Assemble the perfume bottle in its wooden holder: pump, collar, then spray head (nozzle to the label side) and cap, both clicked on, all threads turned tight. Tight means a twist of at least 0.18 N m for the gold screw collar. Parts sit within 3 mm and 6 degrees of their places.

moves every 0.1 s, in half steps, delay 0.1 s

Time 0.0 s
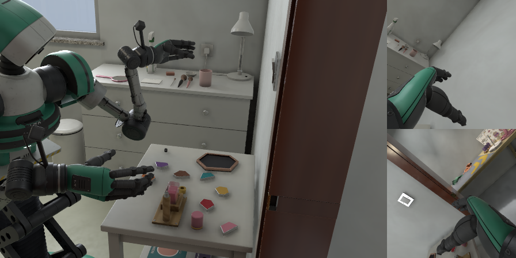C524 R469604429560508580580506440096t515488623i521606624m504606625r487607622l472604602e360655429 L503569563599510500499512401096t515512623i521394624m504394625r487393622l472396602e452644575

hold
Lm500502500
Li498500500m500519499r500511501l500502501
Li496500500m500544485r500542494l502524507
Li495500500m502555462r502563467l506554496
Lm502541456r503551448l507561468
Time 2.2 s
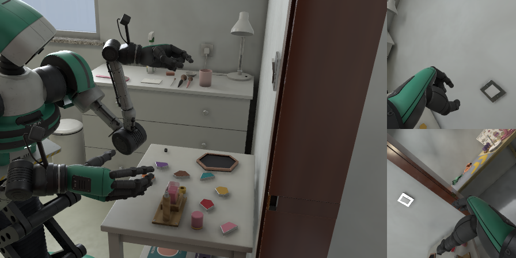C524 R469604429560508580580506440096t515488623i521606624m504606625r487607622l472604602e360655429 L497568518579525444440509420018t515476624i516430625m506457574r490460566l479461560e450643543

L490498419504532507500t500498500i499502500m500500501r500500499l500500499
L492498418506534506500t500490498i500507498m500500499
L491504421506534506500t501479494i502517494m500500497r500500498l500500498e498488482
L494512424504534507500t500498500i500501500m500499500r500500501l500500501e511492510
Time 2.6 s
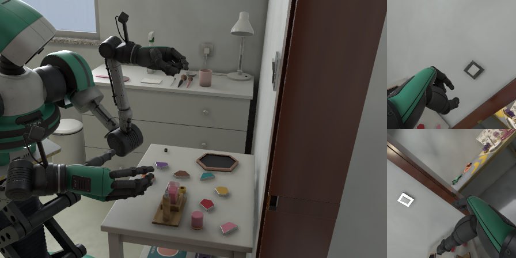C524 R469604429560508580580506440096t515488623i521606624m504606625r487607622l472604602e360655429 L494569499561531427422507438008t515470623i516438624m506457573r490460565l479461559e448640534

L496534444506532506500t500508502i499491503m500500502e512512539
L499562472506532506500m500500502e501538567
L504580491506534506500m500500501e490552588
L504584500508534505500e471556583
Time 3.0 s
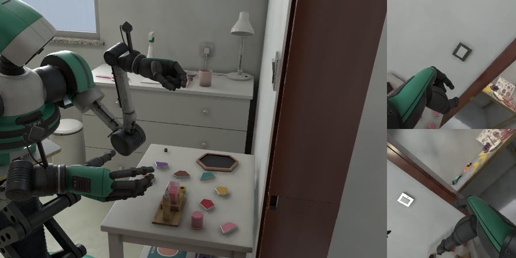C524 R469604429560508580580506440096t515488623i521606624m504606625r487607622l472604602e360655429 L493579488540537416409505458013t515473624i515434625m506456574r490460566l479461560e450643541

L505586504508534505500e456556567
L502586503508534505500
L504586502509532504500
L505584501508532502500
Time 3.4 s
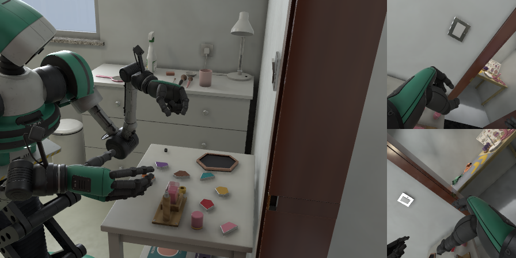C524 R469604429560508580580506440096t515488623i521606624m504606625r487607622l472604602e360655429 L493598488517543411401504483015t515474624i515433626m506456574r490460566l479461560e442655556

L505584501508532502500
L505584501508532502500
L504584500508532502500
L504584500508532502500
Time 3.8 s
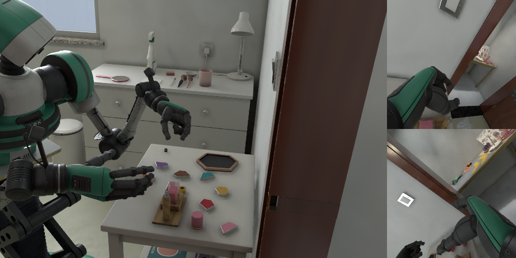C524 R469604429560508580580506440096t515488623i521606624m504606625r487607622l472604602e360655429 L493617488494549413400502508015t515474624i515433626m506456574r490460566l479461560e432661567

L504584500509532499500
L504584500509532499500
L504584500509532499500
L506584499509530499500
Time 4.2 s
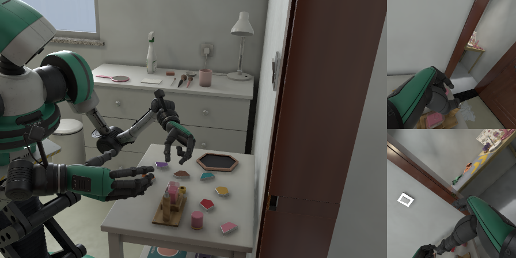C524 R469604429560508580580506440096t515488623i521606624m504606625r487607622l472604602e360655429 L493636488474554420405501532015t515474624i515433626m506456574r490460566l479461560e428663574

L503562498506522499500
L500526500
hold
R498498501
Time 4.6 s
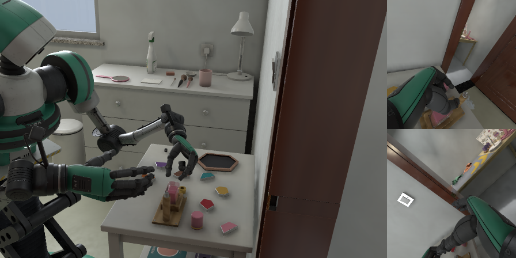C524 R469604429560508580580506440096t515488623i521606624m504606625r487607622l472604602e360655429 L493647488464557426410500544015t515474624i515433626m506456574r490460566l479461560e428662577

hold
hold
L489514471
L479526447
L479524447500500500500
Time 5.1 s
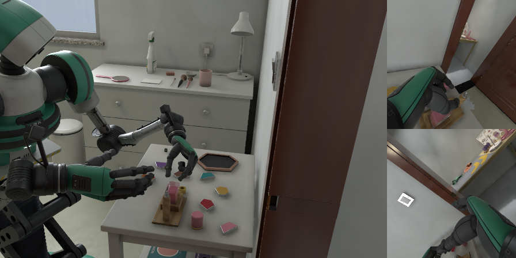C524 R469604429560508580580506440096t515488623i521606624m504606625r487607622l472604602e360655429 L492648486464557426410500544015t515474624i515433626m506456574r490460566l479461560e428662576

L485518460
L491514473500500500500
L491510482
L494504490
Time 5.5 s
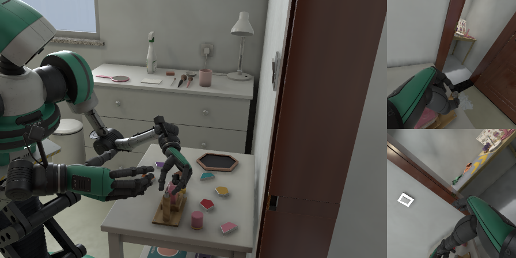C524 R469604429560508580580506440096t515488623i521606624m504606625r487607622l472604602e360655429 L489653477464557427410500544015t515474624i515433626m506456574r490460566l479461560e426664572

L498502497
hold
hold
L500500500t500497500i500503500
L501502502t500495500i500505500
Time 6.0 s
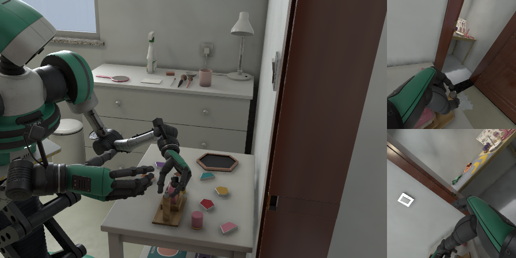C524 R469604429560508580580506440096t515488623i521606624m504606625r487607622l472604602e360655429 L488653475464557427410500544015t515474624i515433626m506456574r490460566l479461560e425664571

Li500506500
Lt499496500i500506500
Lt499497500i500506500
Lt500497500i501506500
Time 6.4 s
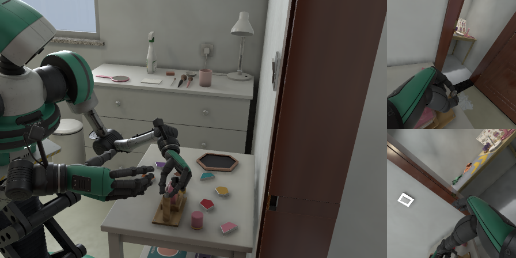C524 R469604429560508580580506440096t515488623i521606624m504606625r487607622l472604602e360655429 L488654476464557426410500544006t515469624i516440626m506456574r490460566l479461560e425664571

Lt500496500i501506500
Lt500496500i500503500
Lt500499500i500504499
Lt500495498i501508497m500500499r500500499l500500499
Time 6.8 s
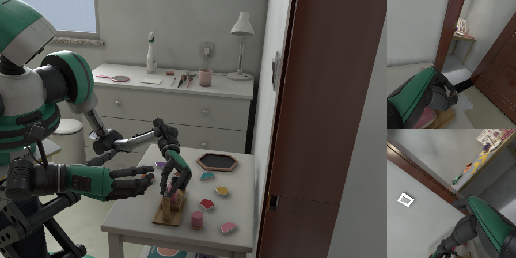C524 R469604429560508580580506440096t515488623i521606624m504606625r487607622l472604602e360655429 L489654476464557426410500544002t515466625i516443627m506456574r490460566l479461560e425664571

L499498498t501491497i502513495m500500497r500500497l501500497
L499488498t501489496i502513495
L498472501t501488496m500500497r500500497l501499497
L498450501i502512496m500500497r500500497l501500497
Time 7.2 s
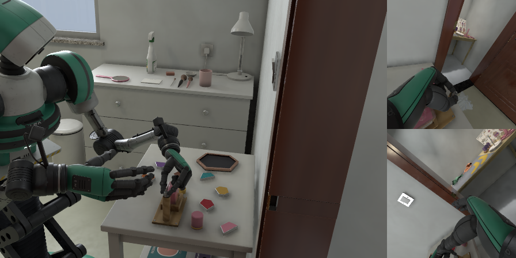C524 R469604429560508580580506440096t515488623i521606624m504606625r487607622l472604602e360655429 L489652475464557427410500544001t515466624i516445626m506456572r490460564l479461557e426664571

L498436501t502488497m500500497r500500497
L501426509t501492498i501509497m500500497r500500497l500500498
L504426521t501493498i501507497m500500497r500500497l500500498
L506452548t501494498i501506498m500500497r499499498l500499499
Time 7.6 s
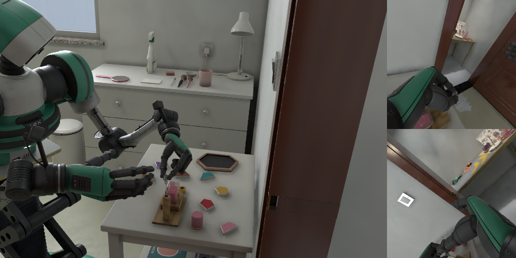C524 R469604429560508580580506440096t515488623i521606624m504606625r487607622l472604602e360655429 L489638477464557426410500544001t515466624i516445626m506456568r491460560l479461554e432661569

L508484575l500499499
L512506584t501492498i501507498r499498499e481504542
L511512575t501491498i501509497m500500499l500499499e479504534
L505510544t501490498i502510497m500499498r500499499
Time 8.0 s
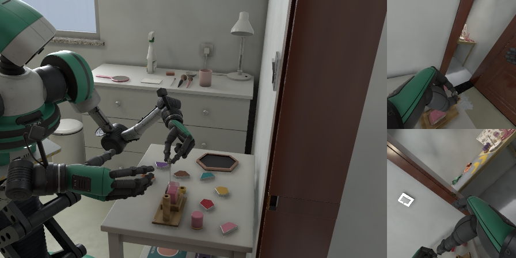C524 R469604429560508580580506440096t515488623i521606624m504606625r487607622l472604602e360655429 L491635492464557426410500544001t515467624i516445626m506456566r490459558l479459553e432660576

L501504513t501491498i501509497r500499498l500499499
Lt501492498i501507498
Lt501494498i501505498r500499500
Lm500501502r500500501l501501501
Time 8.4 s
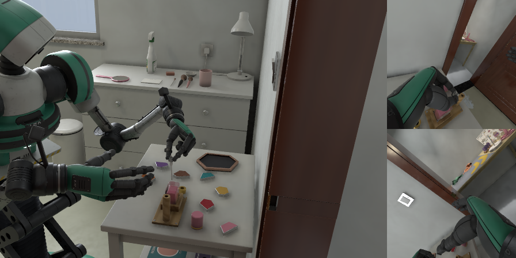C524 R469604429560508580580506440096t515488623i521606624m504606625r487607622l472604602e360655429 L491635496464557426410500544002t515466625i516445626m506455564r490458557l478458552e430661579

L504506500r500500502l501501502
L507512500r500501502
L507516500
L503520501
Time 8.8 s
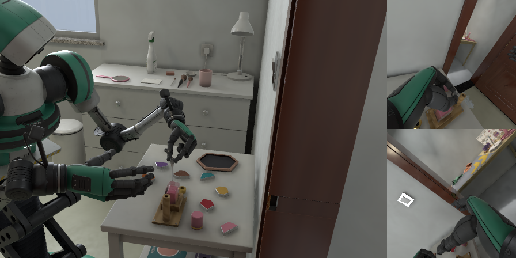C524 R469604429560508580580506440096t515488623i521606624m504606625r487607622l472604602e360655429 L492637496464557426410500544001t515466624i516444626m506456566r490458559l479459553e430661579

L500526500
L500526500
L500516500
hold
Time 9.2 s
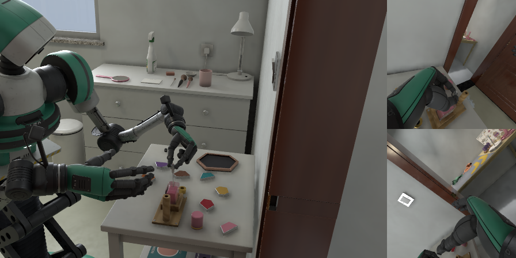C524 R469604429560508580580506440096t515488623i521606624m504606625r487607622l472604602e360655429 L493643496464557426410500544001t515466624i516444626m506456566r490458559l479459554e427662579

hold
hold
L495520499
L493542497
L495542499
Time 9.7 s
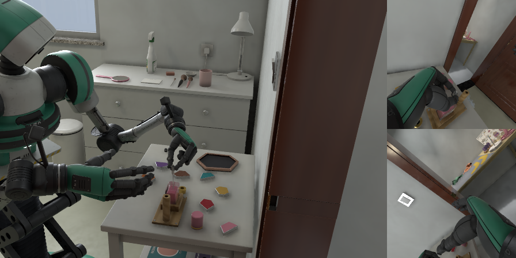C524 R469604429560508580580506440096t515488623i521606624m504606625r487607622l472604602e360655429 L492644496464557426410500544001t515466624i516444626m506456566r490458559l479459554e426662579

L498532501
L498524501
L499516498
L499514498
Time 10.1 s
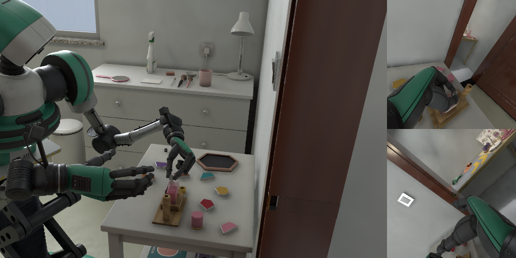C524 R469604429560508580580506440096t515488623i521606624m504606625r487607622l472604602e360655429 L492652496464557426410500544001t515466624i516444626m506456566r490458559l479459554e422664580

L498514501
L498508501
L500502500
Lt500493498i501508498
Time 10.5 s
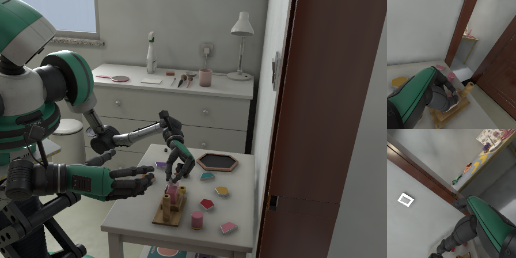C524 R469604429560508580580506440096t515488623i521606624m504606625r487607622l472604602e360655429 L491655496464557426410500544001t516466624i516444626m506456566r490458559l479459554e421664580

Lt500492498r500499499
Lt500494498i501507498m500500499l500500499
Lt500498499i500502499m500500499r500500499l500500499
Lt500501500i500499500m500500501r500501501l500500501
Lt500501500i500498500m500500501r500501501l500500501
Lt500502500i500498500
Lt500503500i500497500
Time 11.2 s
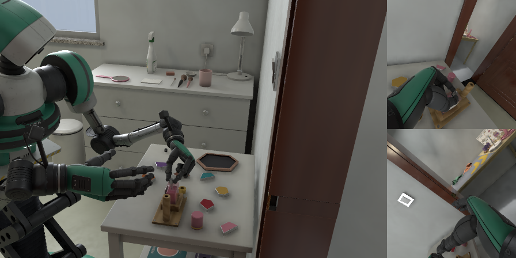C524 R469604429560508580580506440096t515488623i521606624m504606625r487607622l472604602e360655429 L492655496464557426410500544003t516467624i516443626m506456566r490459559l478459554e421664580

Lt500506500i499493499m500500501r500500501l500500501
Lt500511500i499485499m500500502r500500502l500500502
Lt500513500i499480498m500499503r500500503
Lt499508500i499489500m500499504r500499503l500500502
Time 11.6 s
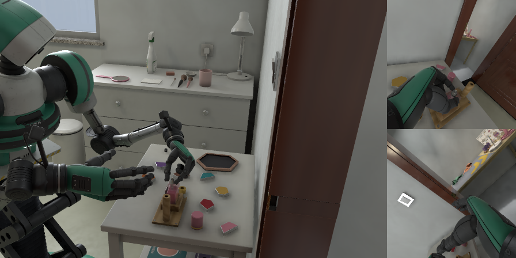C524 R469604429560508580580506440096t515488623i521606624m504606625r487607622l472604602e360655429 L491655495464557426410500544013t515473624i516436625m506456567r490459560l478459555e421664580

Lt500503500i500497500m500501505r500500502
Li500502501m500501504r500500502l500500502
Lm500501503
Lr500500502
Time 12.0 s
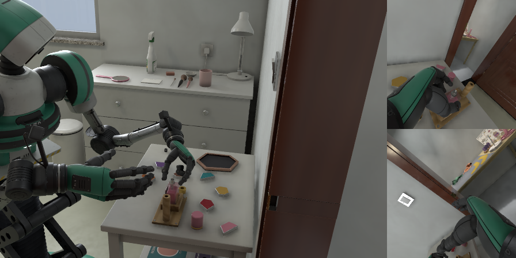C524 R469604429560508580580506440096t515488623i521606624m504606625r487607622l472604602e360655429 L491655495464557426410500544026t515481624i515425625m506456573r490459564l478459557e420664580

hold
Lr500501501l501501501
L500498500r500501501
L501492506
L505484511l500501501
L507478515
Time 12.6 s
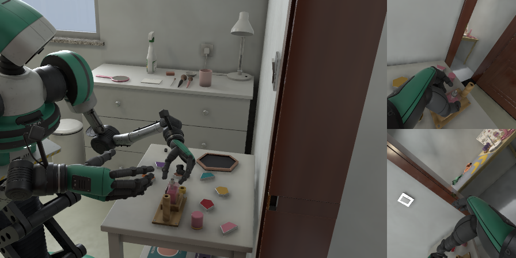C524 R469604429560508580580506440096t515488623i521606624m504606625r487607622l472604602e360655429 L492654496464557426410500544025t515481624i515425626m506456574r490460566l479460559e421664580

L509472518
L511460526
L514454531
L510470520
